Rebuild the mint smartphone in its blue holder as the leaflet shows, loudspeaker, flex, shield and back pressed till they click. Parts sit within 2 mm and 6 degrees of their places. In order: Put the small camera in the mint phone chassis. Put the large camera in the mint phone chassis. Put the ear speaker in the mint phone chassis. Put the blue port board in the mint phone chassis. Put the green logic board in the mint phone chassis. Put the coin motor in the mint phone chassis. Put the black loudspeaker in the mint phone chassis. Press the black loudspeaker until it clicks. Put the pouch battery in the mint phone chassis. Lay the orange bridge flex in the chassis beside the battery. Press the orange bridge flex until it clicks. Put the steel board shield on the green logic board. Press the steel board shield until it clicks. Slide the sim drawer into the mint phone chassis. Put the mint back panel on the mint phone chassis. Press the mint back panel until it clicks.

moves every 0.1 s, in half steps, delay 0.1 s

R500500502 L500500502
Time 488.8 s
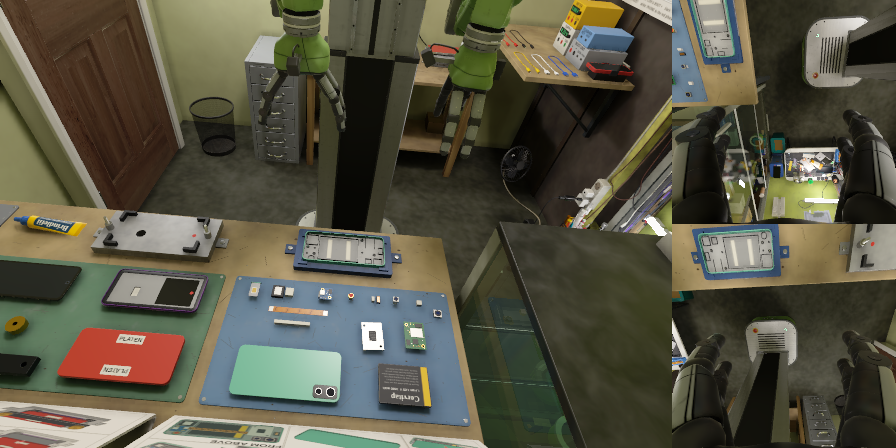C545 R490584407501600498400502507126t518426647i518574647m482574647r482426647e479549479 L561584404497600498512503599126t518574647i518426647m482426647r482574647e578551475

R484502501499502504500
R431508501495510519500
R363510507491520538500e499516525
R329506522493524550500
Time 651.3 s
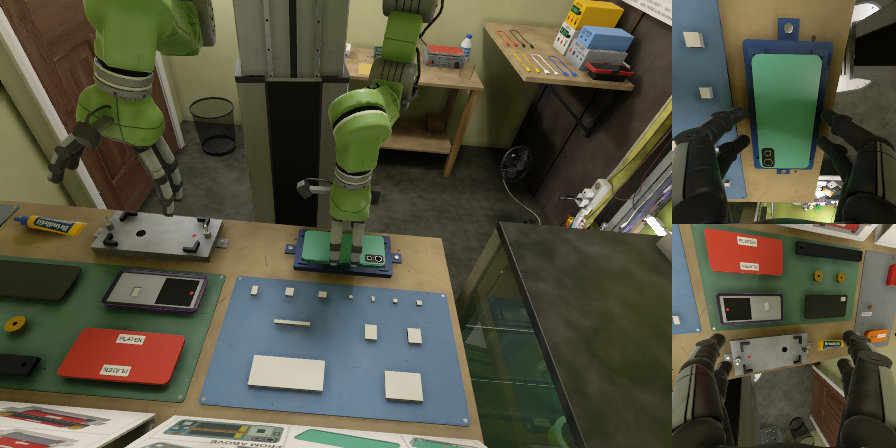C545 R428585351468594490405468505126t518426647i518574647m482574647r482426647e436551430 L513625366500600500505500600082t519549646i518451646m482451646r482549647e536578438

hold
L500504502
L502512502
L502518502
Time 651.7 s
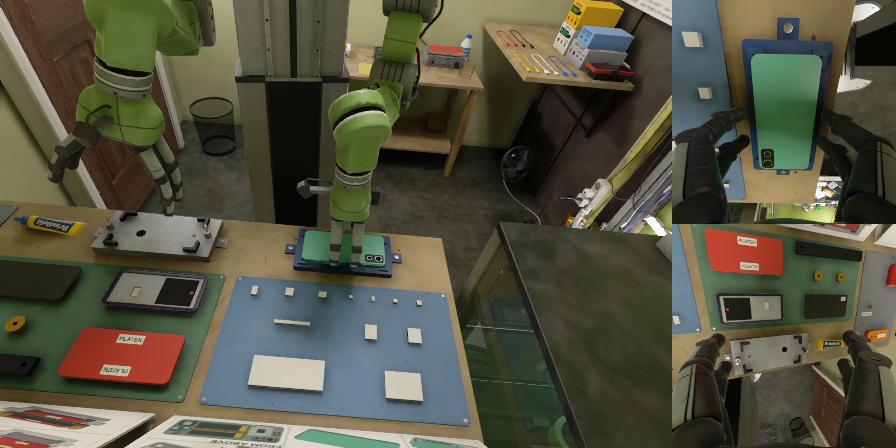C545 R428585351468594490405468505126t518426647i518574647m482574647r482426647e436551430 L513626367500600500505500600082t519549646i518451646m482451646r482549647e536579438

L500518502500502502500
L500512502
L500506502500500500500
L500502502
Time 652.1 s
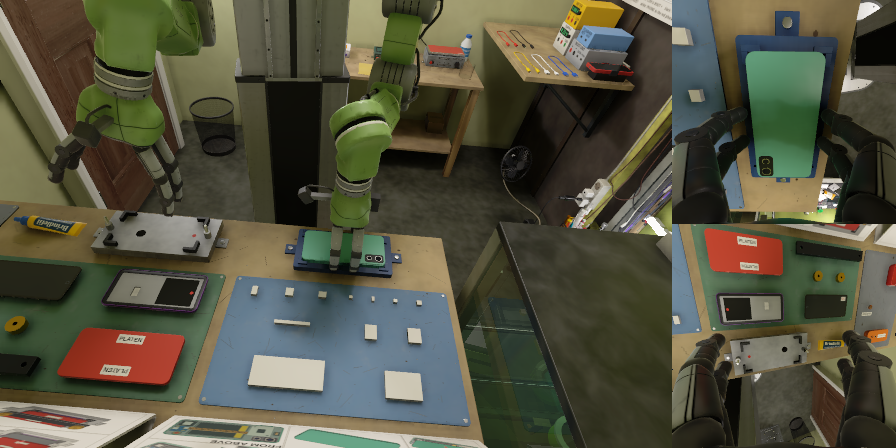C545 R428585351468594490405468505126t518426647i518574647m482574647r482426647e436551430 L514629367499600500505500600082t519549646i518451646m482451646r482549647e536579439

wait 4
L500498502
hold
hold
hold
Lt500498500i500505500m500506500r500495500
hold
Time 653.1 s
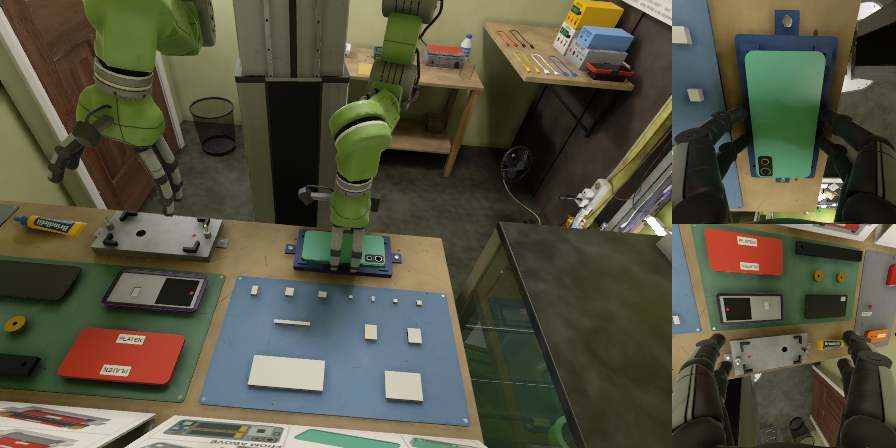C545 R428585351468594490405468505126t518426647i518574647m482574647r482426647e436551430 L514629367500600500505500600081t519549646i518452646m482452646r482548647e536579439

Lt500498500i500505500r500495500
Lt500497500
Lt500497500
Lt500497500i500501500r500499500
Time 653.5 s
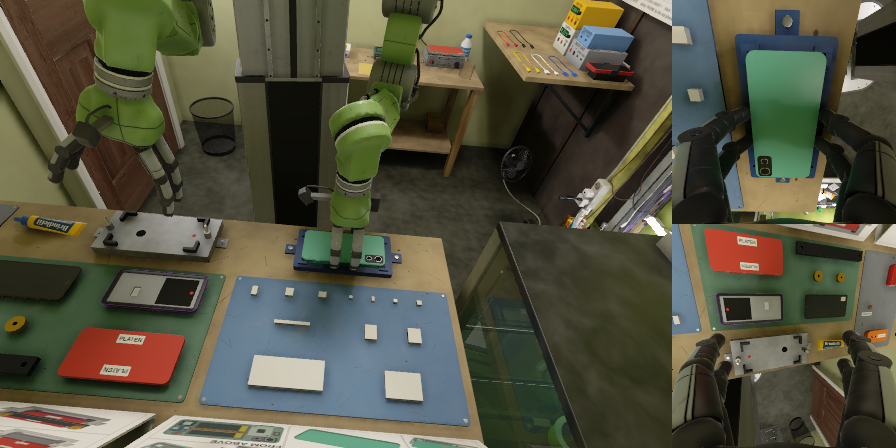C545 R428585351468594490405468505126t518426647i518574647m482574647r482426647e436551430 L514629367500600500505500600074t519545646i518455646m482455646r482545647e536579439

Lt500497500i500507500m500507500r500493500
Lt500490499i500517498m500518498r500483498
Lt500484498i500527496m500527496r500474496
Li500524496m500524496r500475496
Lt500490499i500516498m500517498r500482498
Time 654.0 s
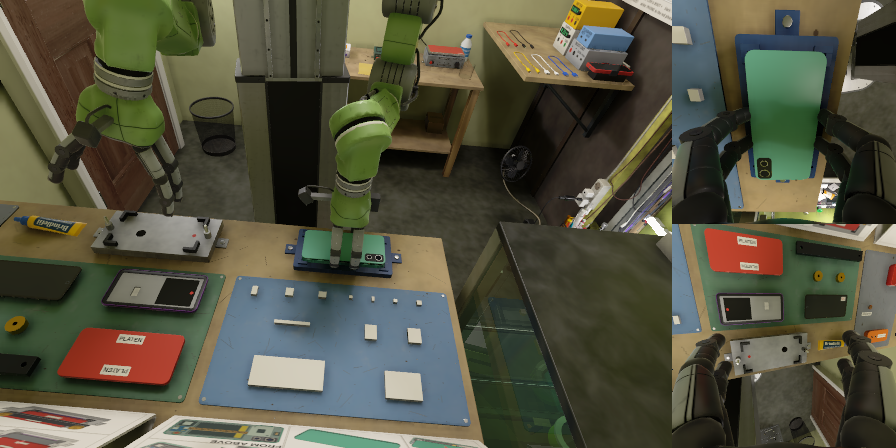C545 R428585351468594490405468505126t518426647i518574647m482574647r482426647e436551430 L514629367500600500505500600069t519543646i518458646m482458646r482543647e536579439

Lt500494500i500511499m500511499r500487499
Lt500496501i500508500m500508500r500491500
Lt500498500i500505500m500506500r500493500
Lt500498500i500504500m500504500r500494500
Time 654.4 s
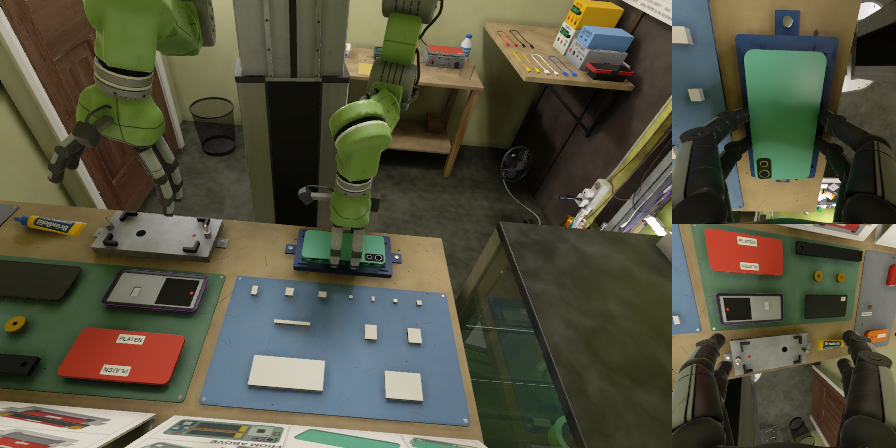C545 R428585351468594490405468505126t518426647i518574647m482574647r482426647e436551430 L514629367499600500505500600071t519544647i518457647m482457646r482544647e536579439

Lt500499500i500502500m500502500r500497500
Lt500499500i500501500m500501500r500499500
Lt500501500i500499500m500499500r500501500
Lt500502500i500499500m500499500r500502500
Lt500502500i500498500m500498500r500502500
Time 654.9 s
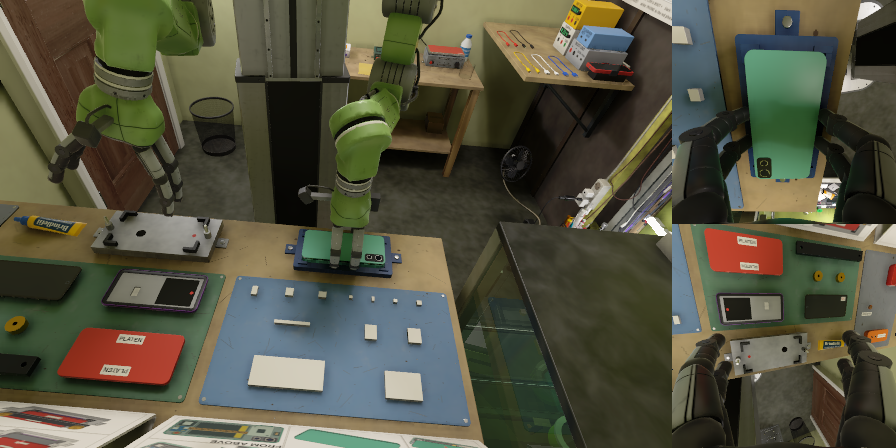C545 R428585351468594490405468505126t518426647i518574647m482574647r482426647e436551430 L514629367500600500505500600074t519545647i518456647m482456646r482545647e536579439

Lt500503500i500498500m500498500r500503500
Li500497500m500497500
Li500496500m500496500r500502500
Li500497500m500497500
hold
L500498502
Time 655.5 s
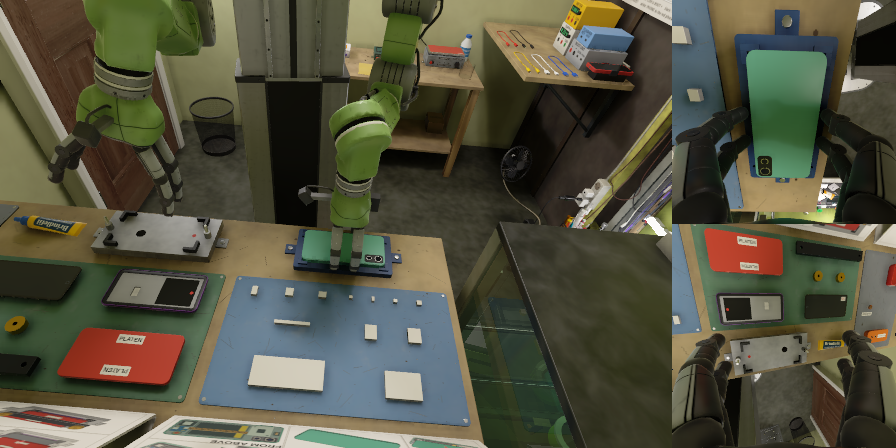C545 R428585351468594490405468505126t518426647i518574647m482574647r482426647e436551430 L514629367500600500505500600081t519549647i518451647m482451647r482548647e536579439

L500496502
L500488502
L500472502
L500470502
hold
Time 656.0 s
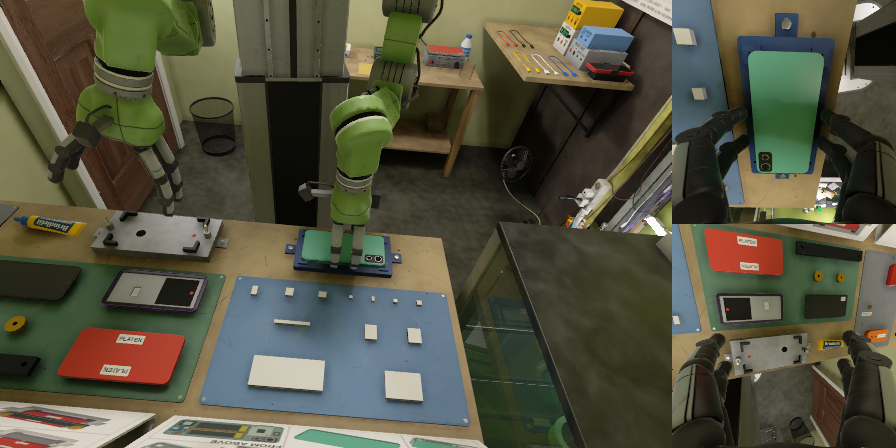C545 R428585351468594490405468505126t518426647i518574647m482574647r482426647e436551430 L514625367499600500505500600082t519549647i518451647m482451647r482548647e536578439

hold
hold
hold
Lt500494500i500505500m500506500r500495500
Lt500488500i500511500m500511500r500489500
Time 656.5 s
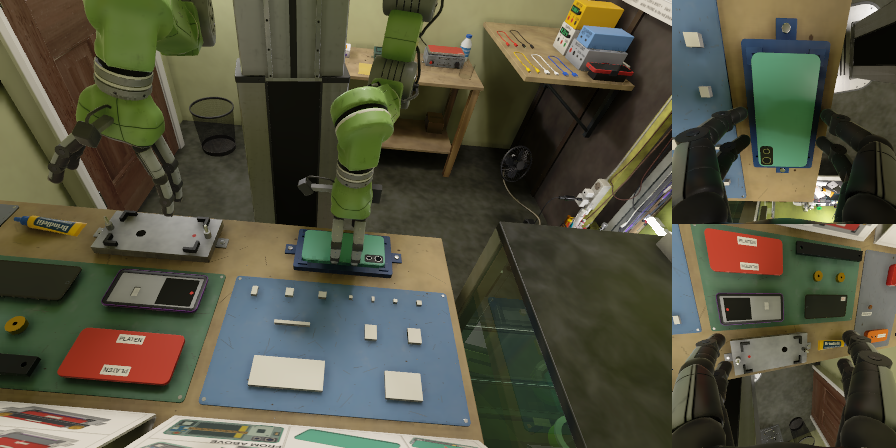C545 R428585351468594490405468505126t518426647i518574647m482574647r482426647e436551430 L514625367500600500505500600079t519547647i518452647m482452647r482548647e536578439

Lt500489500i500512500m500512500r500488500
Lt500490500i500512500m500512500r500488500
Lt500497500i500505500m500505500r500495500
Lt500484497i500523495m500523495r500477495
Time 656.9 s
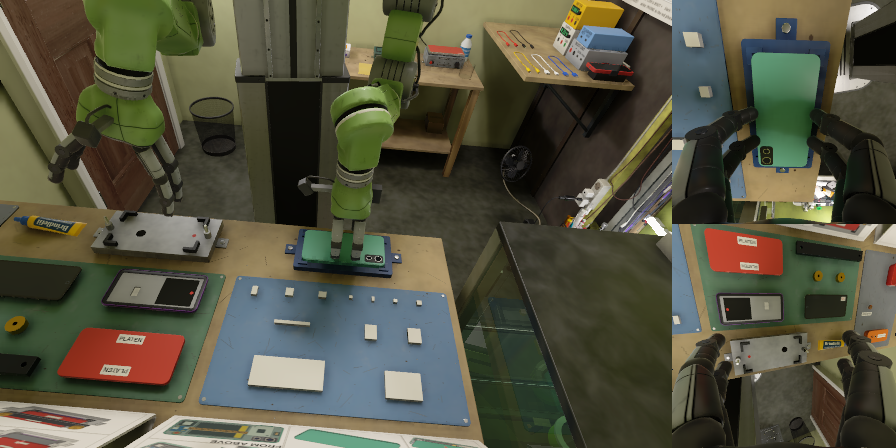C545 R428585351468594490405468505126t518426647i518574647m482574647r482426647e436551430 L514625367500600500505500600053t519534647i518465647m482466647r482534647e536578439

Lt500496500i500504500m500504500r500496500
Lt500490498i500513497m500513497r500487497
Lt500504501i500494502m500494502r500507502
L498498500
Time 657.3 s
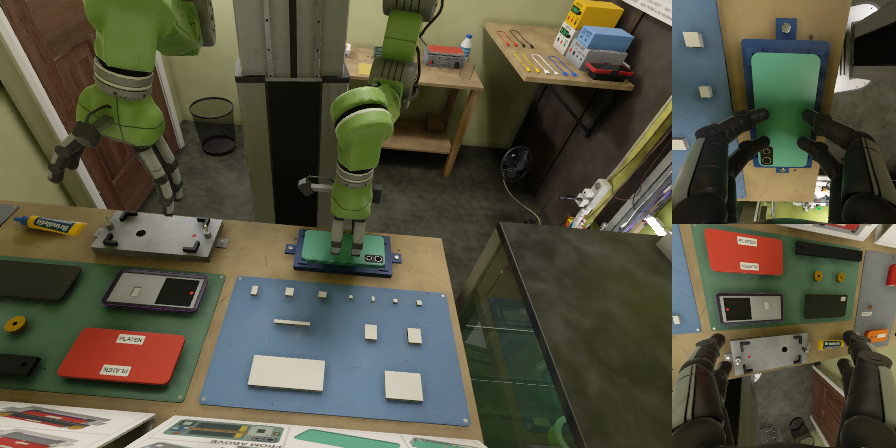C545 R428585351468594490405468505126t518426647i518574647m482574647r482426647e436551430 L514625367500600500505500600032t519525645i518477645m482477645r482523645e536578439

Lm500493502
Lr500503500
hold
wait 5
L500502502
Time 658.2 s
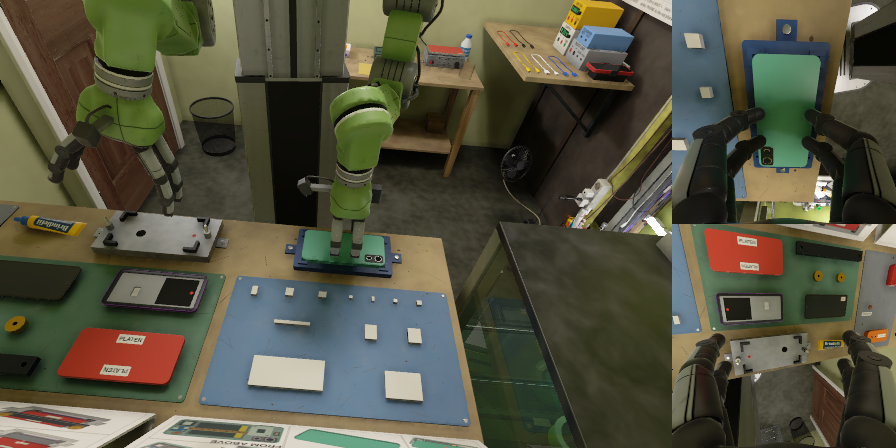C545 R428585351468594490405468505126t518426647i518574647m482574647r482426647e436551430 L513624367500600500505500600043t519530646i518471647m482471647r482530646e536578438

L500506502
L500510502
L500512500
L500512500
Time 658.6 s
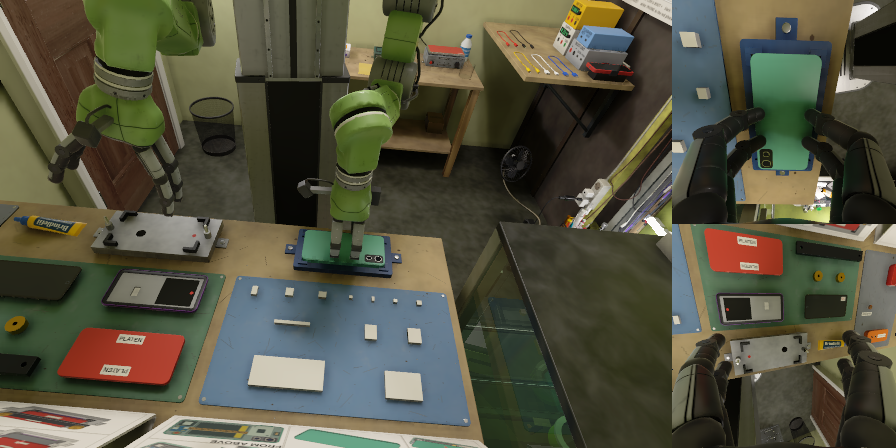C545 R428585351468594490405468505126t518426647i518574647m482574647r482426647e436551430 L513626367500600500505500600043t519530646i518471647m482471647r482530646e536579439

L500514502
L501518504
L501526504m500498500
L501528504i500498500r500499501
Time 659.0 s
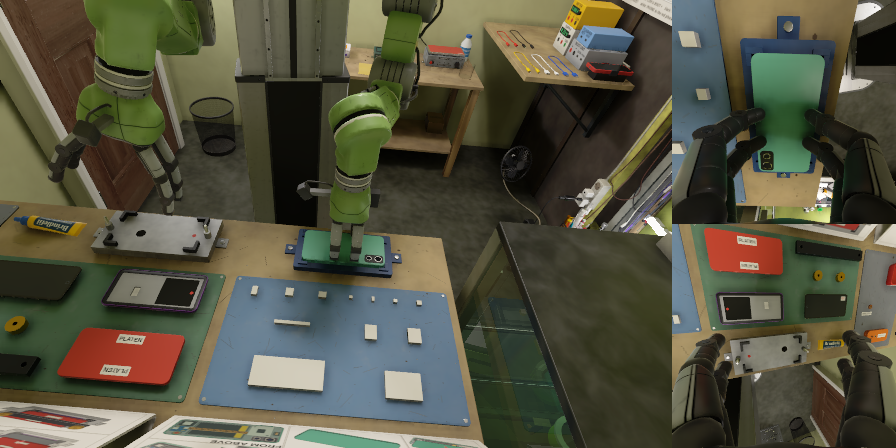C545 R428585352468594489405468505126t518426647i518574647m482574647r482426647e436551430 L513627366500600499505501600043t519530646i518471646m482471646r482530646e536579439

Li500498501m500498501
Li500501501m500500501
Lt500495499i500509499m500508499r500492499
Lt500489498i500516497m500516497r500485498
L501510504t500492498i500512497m500512497r500487498
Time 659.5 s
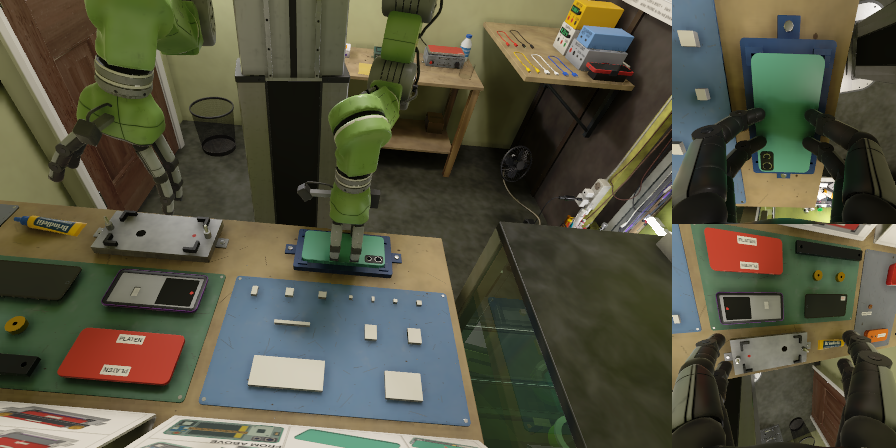C545 R428585352468594489405468505126t518426647i518574647m482574647r482426647e436551430 L513627366500600499505501600042t519529646i518472646m482472646r482530645e536579438

L500482502t500504501i500497501m500495501r500501501
L500454500496500501500t500521502i500475503m500474503r500520502
L503436507489500504500t500524502i500471503m500470503r500527502
L506438521481500506500
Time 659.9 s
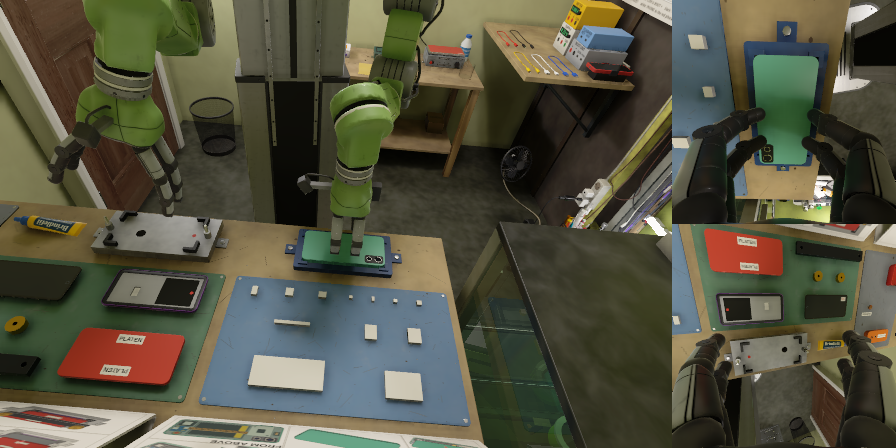C545 R428585351468594490405468505126t518426647i518574647m482574647r482426647e436551430 L514620367498600497505503600066t519542647i518461647m482461647r482540647e536577440

Re500498500 L511442535471500509500r500509500e522502571
L512444541465500511500
L512444541465500511500
L511448537465500511500
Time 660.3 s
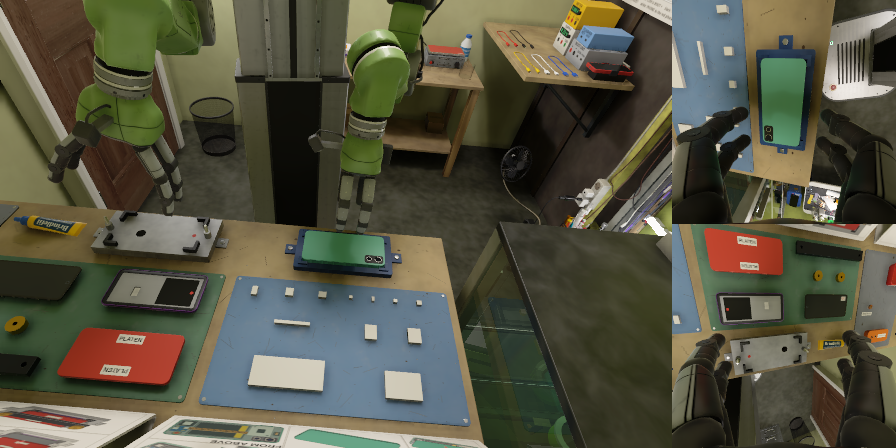C545 R428585352468594490405468505126t518426647i518574647m482574647r482426647e436551430 L515608374491596475504526597081t519548647i518452647m482451647r482548647e541576458

L511452535467500510500
L509462525475500507500
L505480513
L501496504496500501500
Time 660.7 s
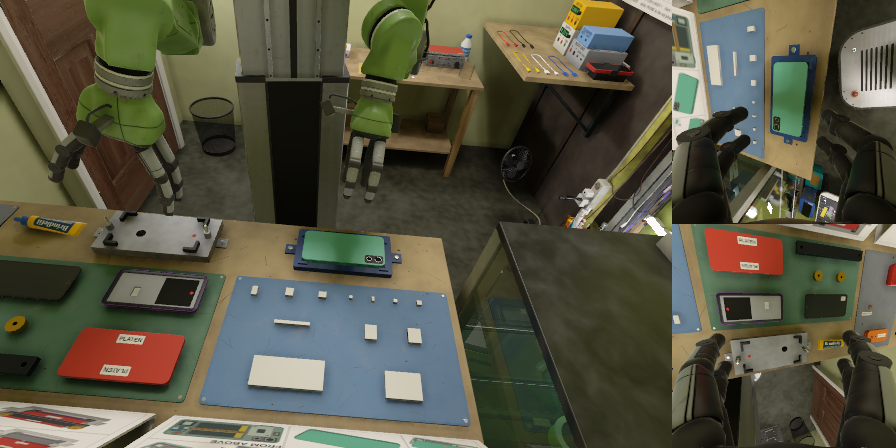C545 R428585352468594489405468505126t518426647i518574647m482574647r482426647e436551430 L517599379487590458502542591081t519549647i518452647m482451647r482548647e546572473

hold
hold
hold
hold
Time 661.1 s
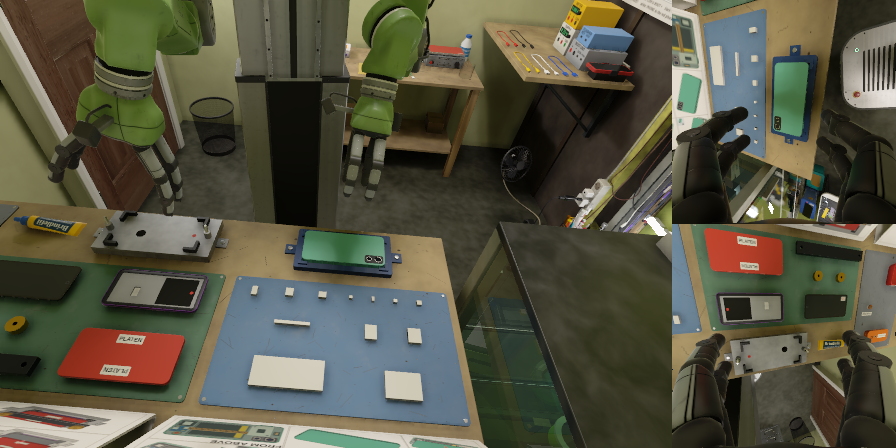C545 R428585352468594490405468505126t518426647i518574647m482574647r482426647e436551430 L517600379486590458502543590081t519549647i518452647m482451647r482548647e546572473

hold
hold
hold
hold
